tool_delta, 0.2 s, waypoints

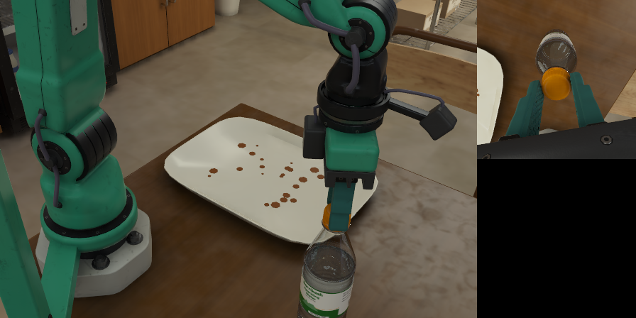R 117 407 461, 2 100 -1, -9 0 -100, 31. Camera 626, 1 59 81, 100 -1 0

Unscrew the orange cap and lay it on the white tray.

R497499516501498487469
